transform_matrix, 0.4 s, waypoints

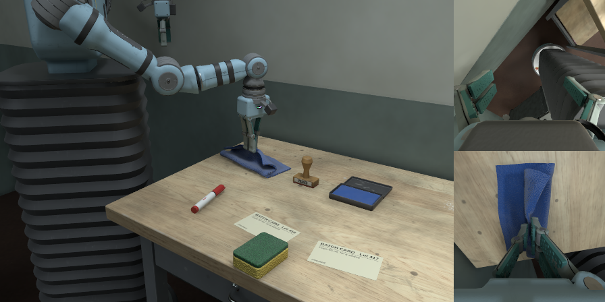R 500 -119 61, -2 3 -100, -85 -52 0, 4. L 253 290 307, 0 0 -100, 0 -100 0, 120. Camera 305 -1234 482, 10 93 -36, 99 -11 -1
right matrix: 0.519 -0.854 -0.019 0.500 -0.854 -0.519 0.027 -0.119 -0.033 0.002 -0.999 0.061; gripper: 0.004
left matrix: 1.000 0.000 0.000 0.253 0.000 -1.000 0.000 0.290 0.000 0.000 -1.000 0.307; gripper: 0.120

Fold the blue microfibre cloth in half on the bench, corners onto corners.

right matrix: 0.520 -0.854 -0.019 0.500 -0.854 -0.520 0.027 -0.119 -0.033 0.002 -0.999 0.061; gripper: 0.006
left matrix: 1.000 0.000 0.000 0.252 0.000 -1.000 0.000 0.290 0.000 0.000 -1.000 0.307
